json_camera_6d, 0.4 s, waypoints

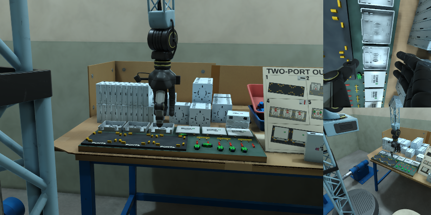R 2 29 1087, -1 96 27, 13 -27 95, 101, tips 0 -63 176, 30 61 178, 0 61 178, -30 61 178. Base. Camera 339, 1 -98 -21
{"arm": {"position": [0.002, 0.029, 1.087], "rotation": [-0.992, -0.043, 0.123, 0.129, -0.268, 0.955], "gripper": 0.101, "thumb": [0.000, -0.063, 0.176], "index": [0.030, 0.061, 0.178], "middle": [0.000, 0.061, 0.178], "ring": [-0.030, 0.061, 0.178]}, "base": [0.000, 0.000, 0.000]}

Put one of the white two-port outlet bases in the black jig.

{"arm": {"position": [0.001, 0.066, 1.095], "rotation": [-0.992, -0.042, 0.123, 0.130, -0.269, 0.954], "gripper": 0.101, "thumb": [0.000, -0.064, 0.175], "index": [0.030, 0.062, 0.178], "middle": [0.000, 0.062, 0.178], "ring": [-0.030, 0.062, 0.178]}, "base": [0.000, 0.000, 0.000]}
